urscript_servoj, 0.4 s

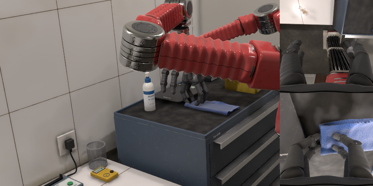R joints 94 26 -113 67 -76 73 42, 604 -203 17, -6 1 -100, -100 7 6, 32, tips 18 -24 147, 18 23 146, -18 23 146, -18 -24 147. L joints 109 45 -89 119 -73 96 -15, 397 165 235, 0 0 -100, 0 -100 0, 126, tips 18 74 147, 18 -74 147, -18 -74 147, -18 74 147. Torso joints 539. Camera -348 1178 629, 64 -70 -32, -75 -65 -8
servoj([1.6437, 0.4563, -1.9805, 1.1657, -1.3194, 1.2797, 0.7259]) # right
rq_move(191) # right
set_thumb([0.018, -0.024, 0.147]) # right
set_index([0.018, 0.023, 0.146]) # right
set_middle([-0.018, 0.023, 0.146]) # right
set_ring([-0.018, -0.024, 0.147]) # right
servoj([1.8947, 0.7830, -1.5533, 2.0730, -1.2667, 1.6690, -0.2636]) # left
rq_move(0) # left
set_thumb([0.018, 0.074, 0.147]) # left
set_index([0.018, -0.074, 0.147]) # left
set_middle([-0.018, -0.074, 0.147]) # left
set_ring([-0.018, 0.074, 0.147]) # left
set_torso([0.539])

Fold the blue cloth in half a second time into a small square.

servoj([1.6399, 0.4570, -1.9829, 1.1664, -1.3225, 1.2747, 0.7266]) # right
rq_move(190) # right
set_index([0.018, 0.024, 0.147]) # right
set_middle([-0.018, 0.025, 0.147]) # right
servoj([1.8946, 0.7815, -1.5533, 2.0700, -1.2663, 1.6698, -0.2650]) # left
